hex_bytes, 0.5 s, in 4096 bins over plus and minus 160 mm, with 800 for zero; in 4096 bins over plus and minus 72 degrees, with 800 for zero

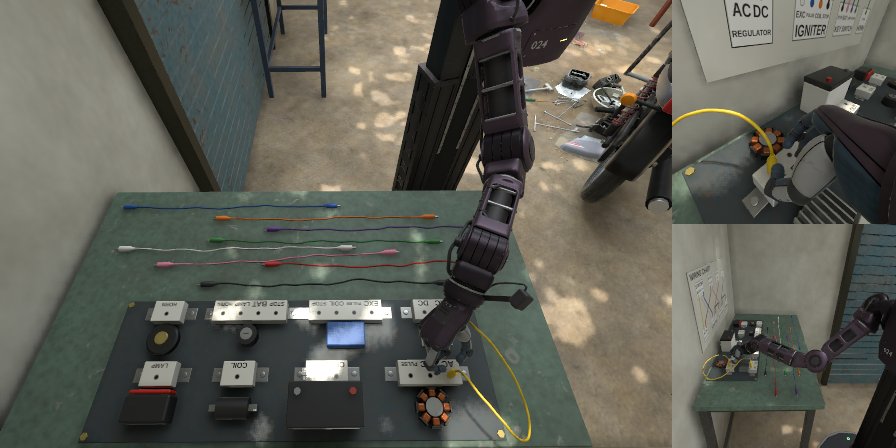R 190 579 105, 24 80 -55, -90 -2 -43, 12, tips 15 21 91, 15 56 92, 6 37 57, -8 35 50, -18 34 46. Base. Camera 636, 0 83 56, 100 0 0

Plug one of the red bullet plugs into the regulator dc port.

9E980F2EB800800800DFD8008008008008008008007F082E8018038097F8803800800800800
